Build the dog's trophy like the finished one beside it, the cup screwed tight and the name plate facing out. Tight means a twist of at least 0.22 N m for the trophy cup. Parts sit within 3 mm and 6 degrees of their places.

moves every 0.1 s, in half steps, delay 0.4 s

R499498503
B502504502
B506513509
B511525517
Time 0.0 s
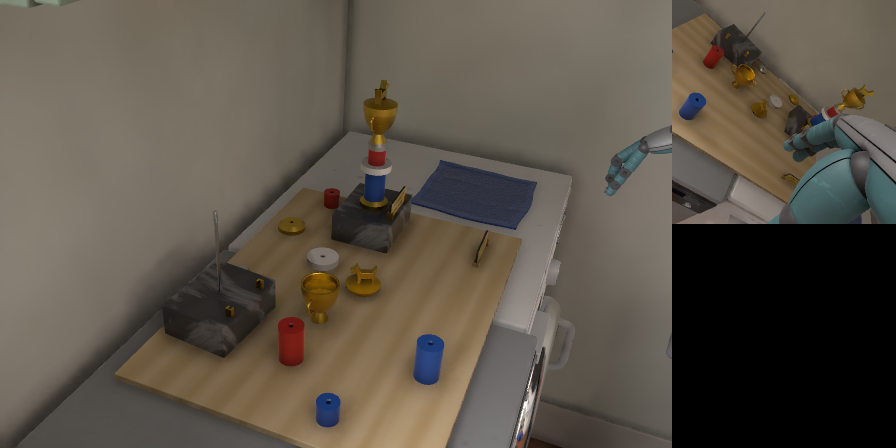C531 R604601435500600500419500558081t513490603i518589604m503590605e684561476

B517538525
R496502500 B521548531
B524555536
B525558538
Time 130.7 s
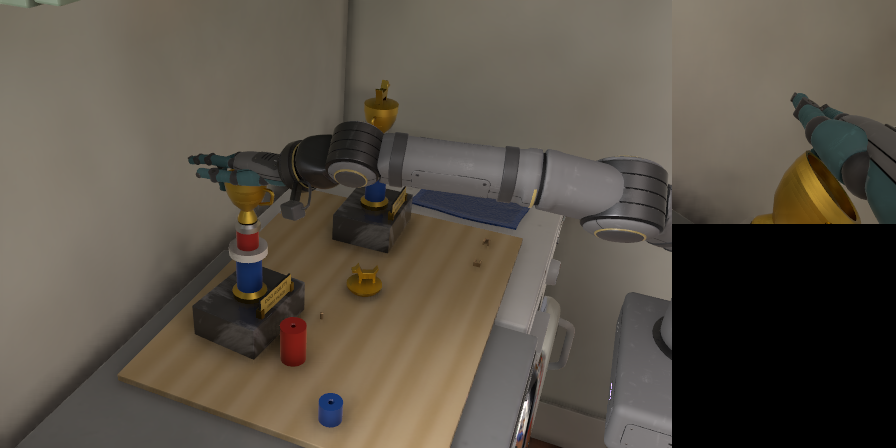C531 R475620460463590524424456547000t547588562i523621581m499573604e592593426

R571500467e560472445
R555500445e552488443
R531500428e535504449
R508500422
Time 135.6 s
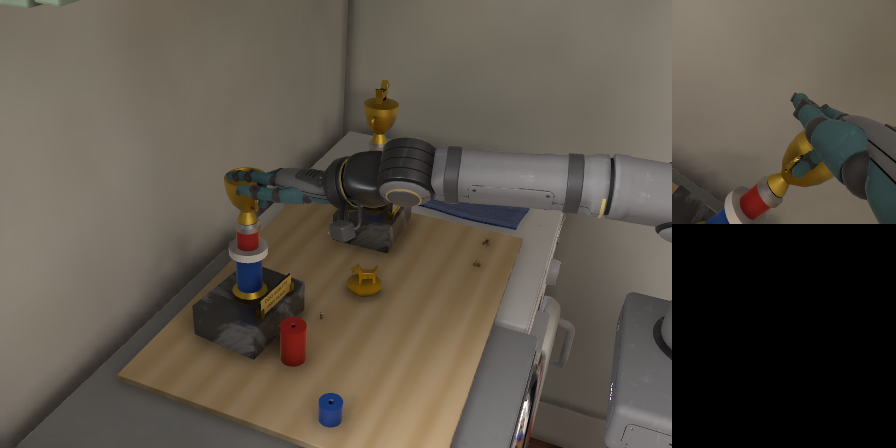C531 R486620444463590523424457548000t547588562i523621581m498573604e602590412

R464502567
R486500574
R504500574
R519498564
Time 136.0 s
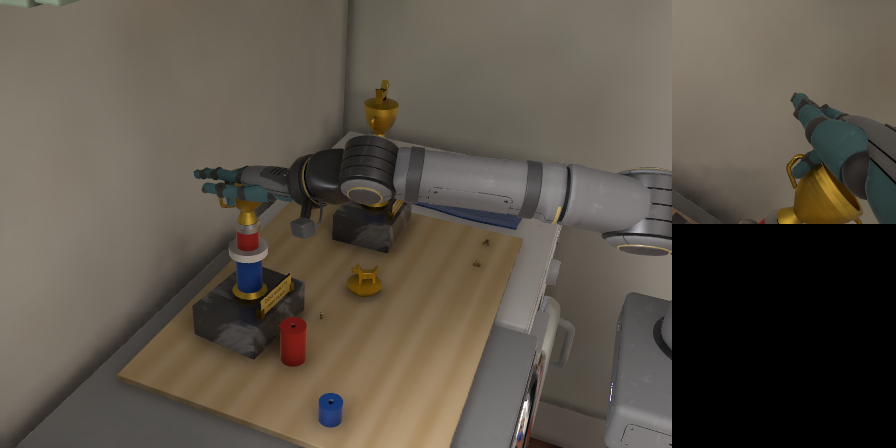C531 R476620448463590523424457548000t547588562i523621581m498573604e592597421

R529498553
R530498537
R526494525
R515470512
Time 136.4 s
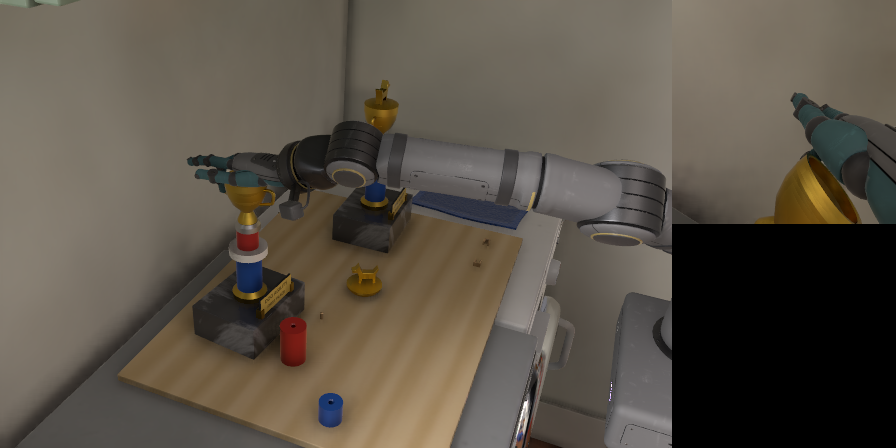C531 R475620459463590523424457548000t547588562i523621581m499572604e591596426

R505446506
R502440504496498500500
R502450504488492499500
R503468505477486498500
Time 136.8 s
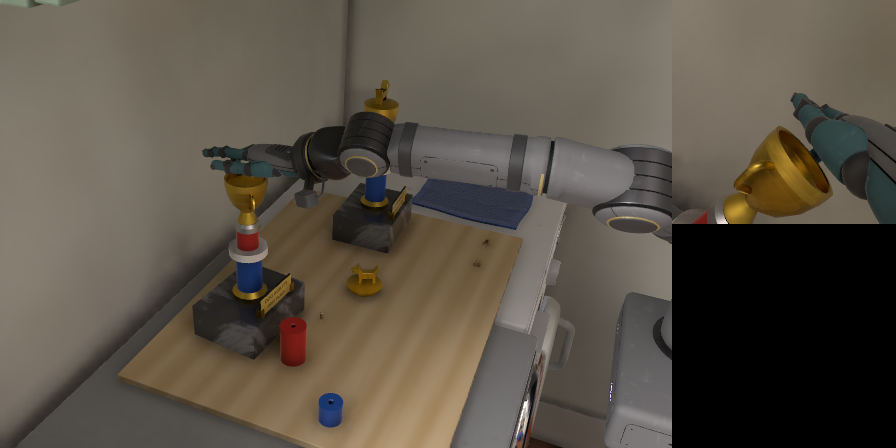C531 R478619463463590523424457548000t547588562i523621581m499573604e594591426

R502478508465482497500
R502484508459480498500
R502486508456480497500
R502488508454482498500
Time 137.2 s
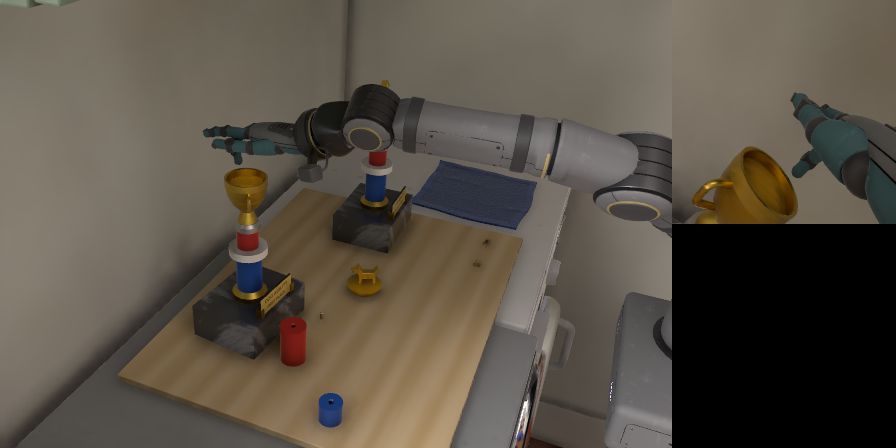C531 R478611463463591517422459548000t547588562i523621581m498573604e594589430

R502488508453486499500
R501490506451488500500
R501490506451492500500
R501492506451494500500
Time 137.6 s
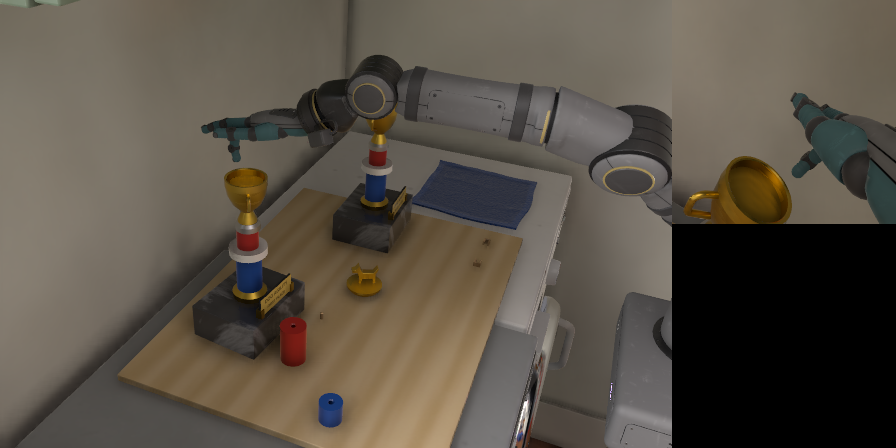C531 R479609464464593493417471547000t547588562i523621581m498573604e594586440

R502492508452498502500
R501492506450500503500
R500492504453504504500
R496492500459504503500
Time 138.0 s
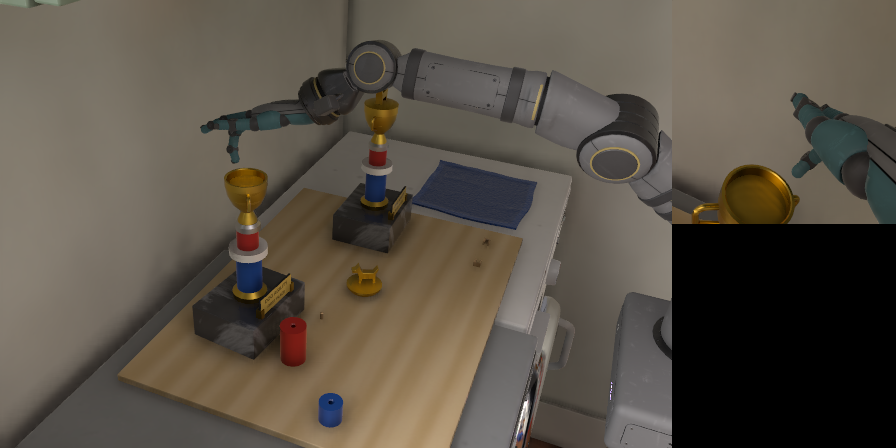C531 R479608463465588467414484549000t547588562i523621581m498573604e593587449

R494492496468504503500
R493494495
R496498497489502501500
hold
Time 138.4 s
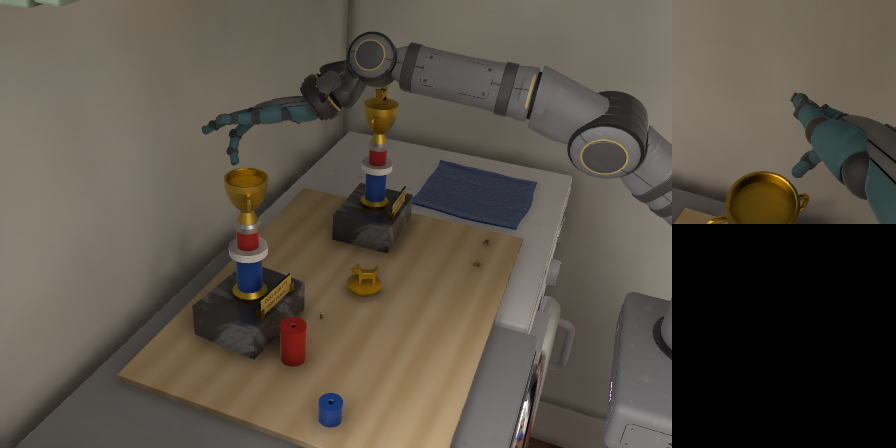C531 R479606463463576446415496552000t547588562i523621581m498573604e593588454

R500498500
R501498502
hold
hold
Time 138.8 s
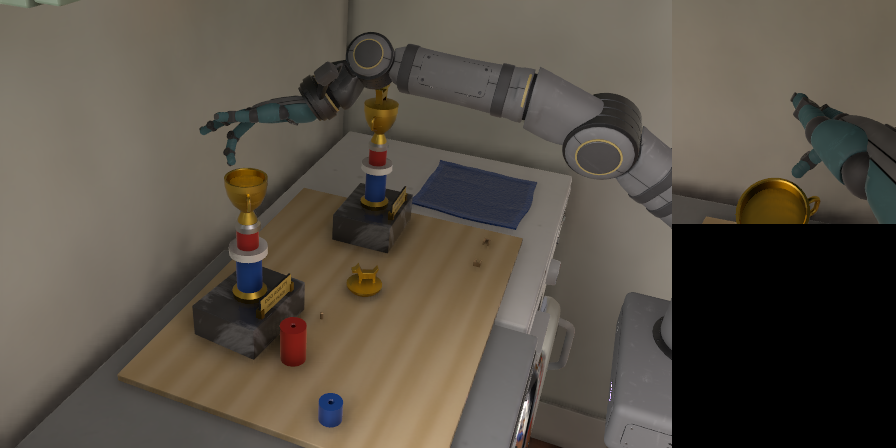C531 R478606462462571440415500553000t547588562i523621581m498573604e592589455

hold
Rt502499501i499499502m500499500
Rt516484510i496492509m502491498
Rt518459526i493481517m505473485
Rt500435538i492475518m506468470
Rt463423533i494476514m504475466
Rt453442519m502489477
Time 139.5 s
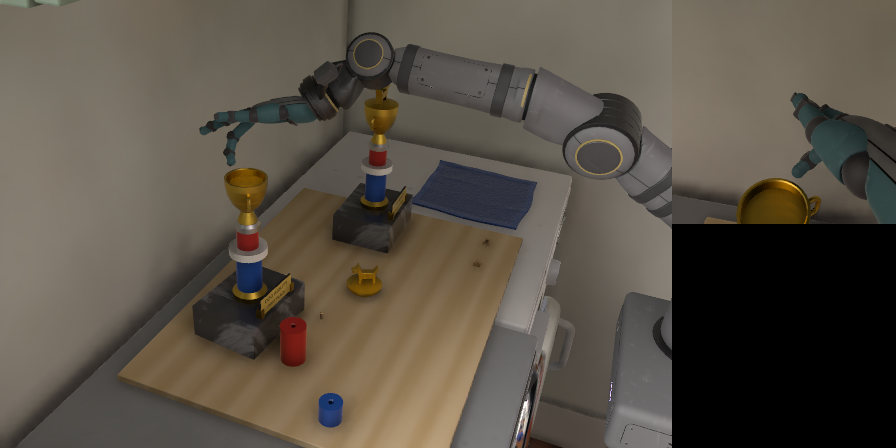C531 R478606462462571440415500553000t551584564i521619584m499570604e592589455

Rt466462503i499493503
Rt485482497m500499495
Rt491491497m500500496
R501510502t493507500i500495501
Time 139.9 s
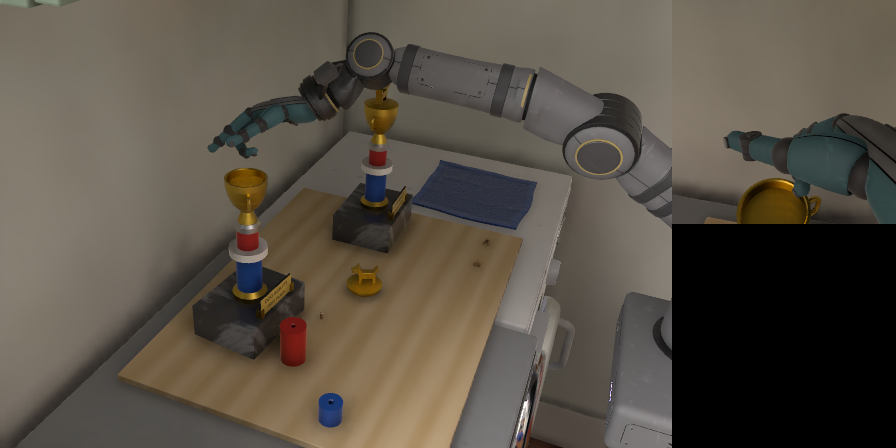C531 R478606462462571440415500553038t542515604i513593602m505538571e592589455

R501528502t495514501i500489502
R501538502t498516501i500489501e503492487
R501536502t500512500i500487500
R501524502t500505500i500489500
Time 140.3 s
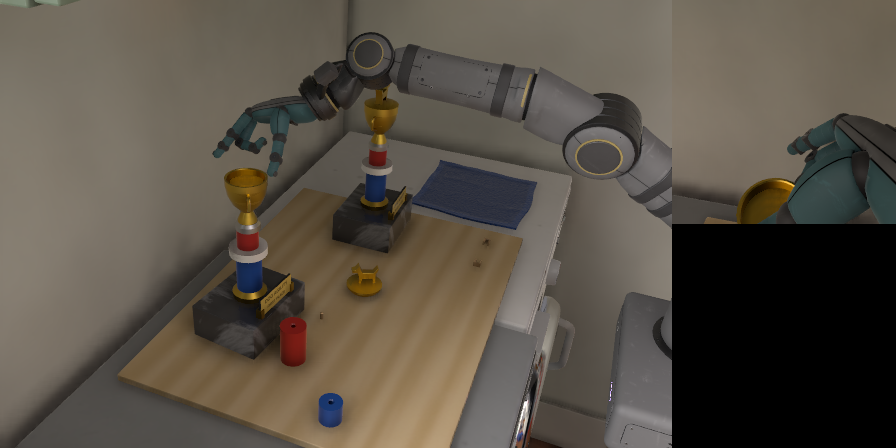C531 R478606462462571440415500553058t515492604i513588604m505536563e592589455

Rt500501500i500495500
Rt498508500i500495500m500500499
R501506502t499520498i501485499m500500498
Rt500530495i502475497m500500497
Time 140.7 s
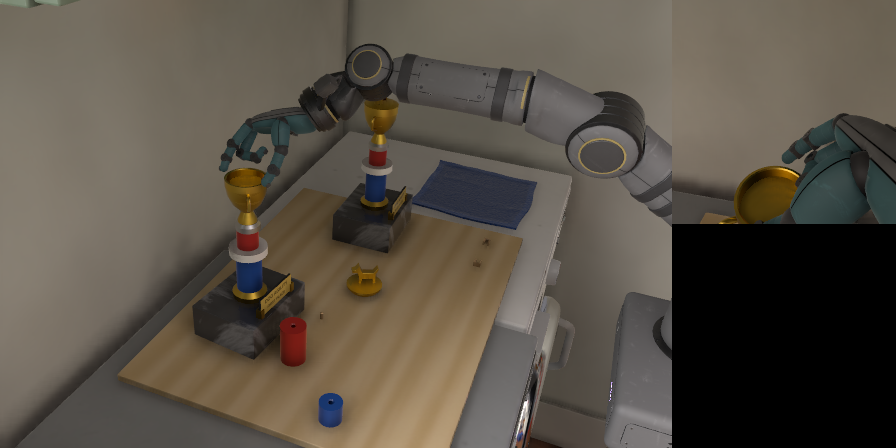C531 R478611462462571440415500553037t514506604i513574605m505536563e593588454

Rt500531494i502472496m500500497
Rm500500497
R499502503500508500500m500500497
R501504502499520498500
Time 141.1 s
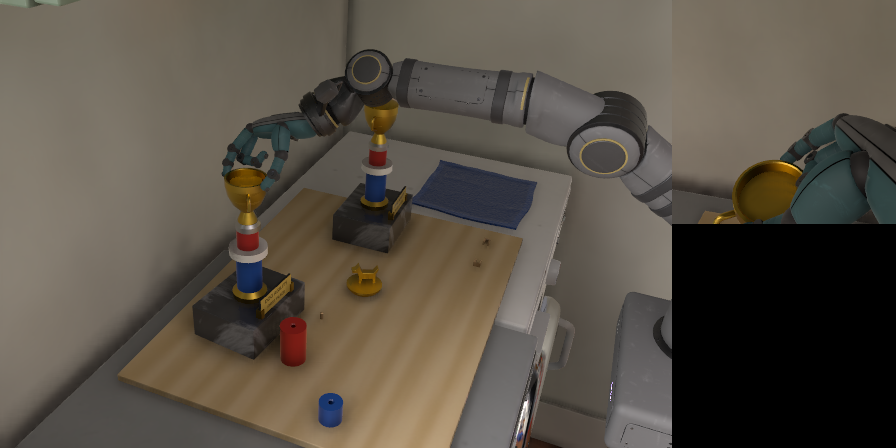C531 R478612462462571440415500553036t514507604i514573605m505536561e593588453

R503504501499532498500i501472495m500500497
R503504501500540500500
R503504501502544499500
R502504499502546499500m500500498
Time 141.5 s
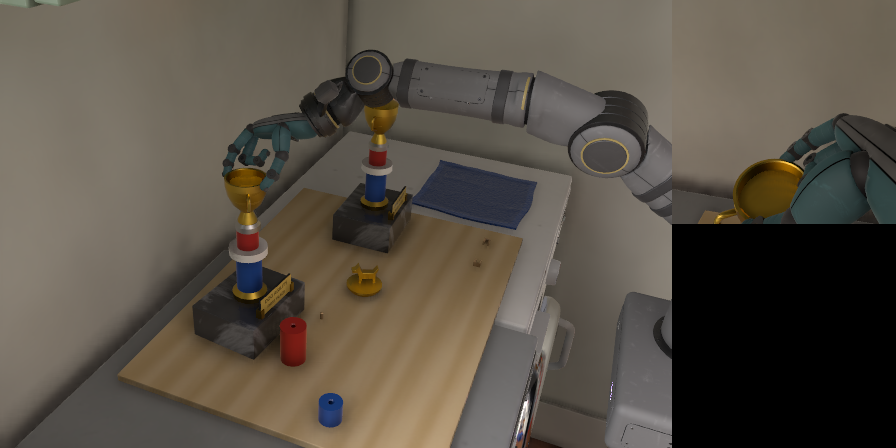C531 R478612462461571441416500555035t514508605i514573605m505536558e593587452

R503504501500546500500
R502504499500546500500
R503504501500546500500t500529494i502473496m500501499
R502504499500546500500
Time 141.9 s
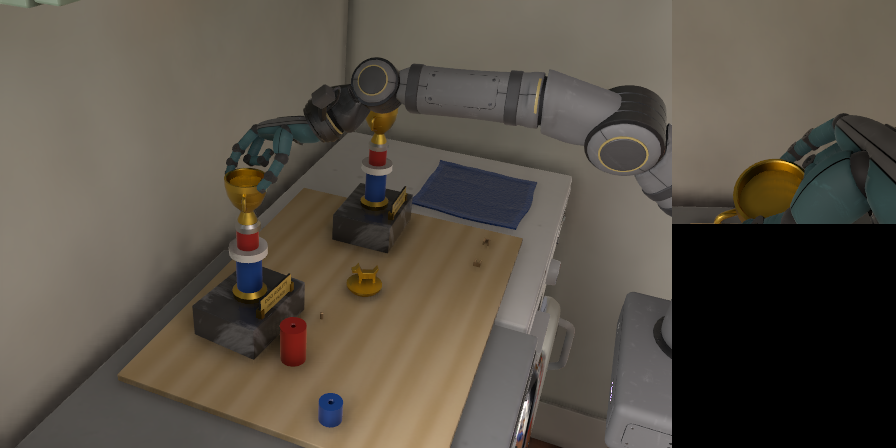C531 R478612462450571450429500571035t514508605i513573605m505536555e596583444

R502502499500544500500
R502502499502540499500
R502502499502538499500
R502502499502536499500t503529494i500472495
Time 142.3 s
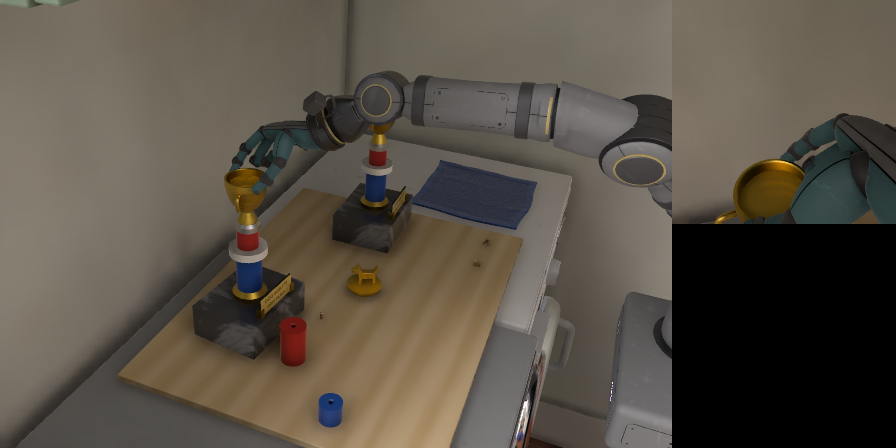C531 R478612462440571463448500585035t513508604i514573605m505537553e597584435

R500502500501536502500
R500502500501536502500
R502502499503536501500
R503504501502536499500
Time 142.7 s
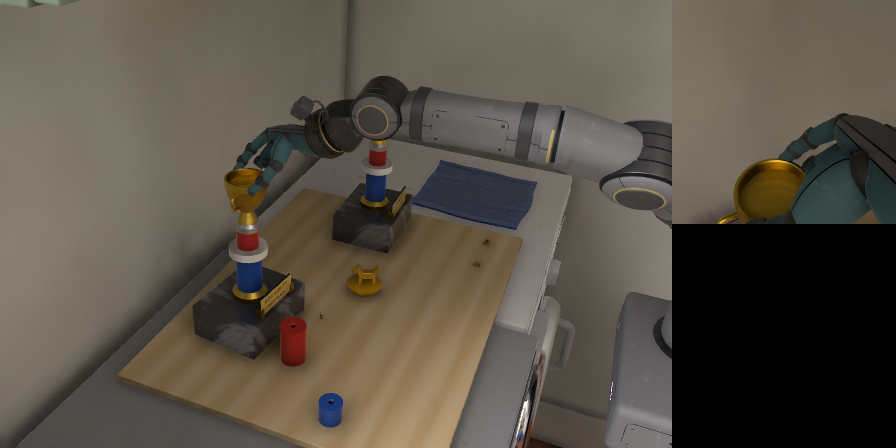C531 R478612461434571476466500594035t512508604i515573606m505537553e595588428

R503504501502532499500t505528495
hold
Rt507527495i499473496
hold
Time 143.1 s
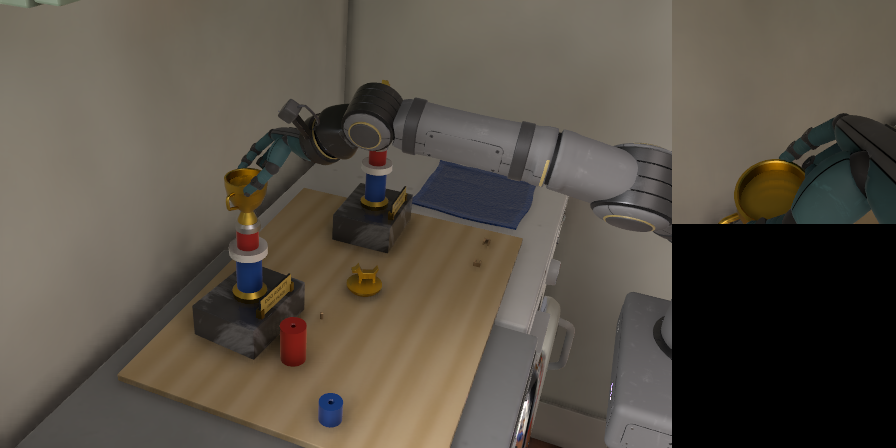C531 R478612461430571487483500598035t511508604i515573606m505537553e592594425

hold
Rt509528495i500471495
hold
Rt505515499i499485499
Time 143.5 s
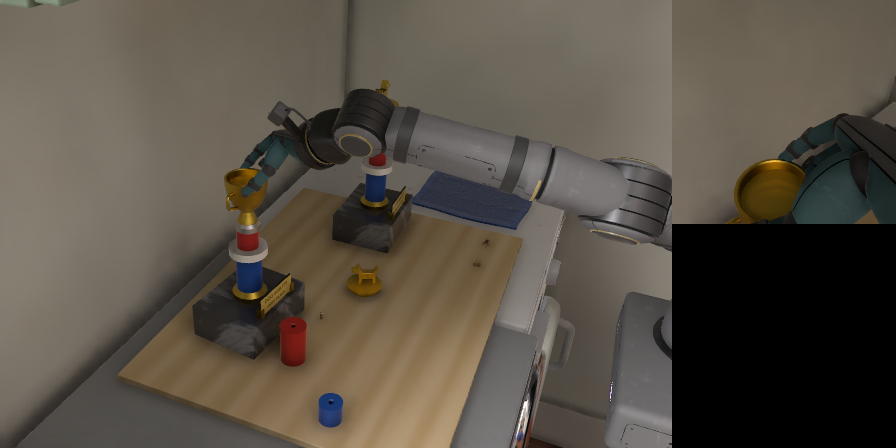C531 R478612461430571494492500600035t510509604i515574606m505537553e591596426

Rt499500500i499500500
Rt500499500i500501500
Rt500499500i500502500
Rt500499500i500502500
Rt500498500i500502500
Rt501489500i499508500m500499503
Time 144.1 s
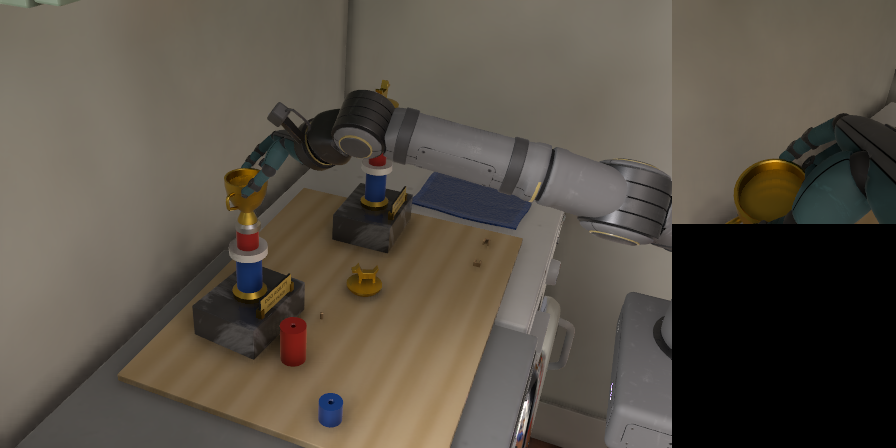C531 R478612461430571495493500600038t510506604i515575606m505537553e591597425

Rt502486499i499509499m500500505
Rt502491500i499505499m500500505
Rt501498500i499499500m500500505
Rm500500504
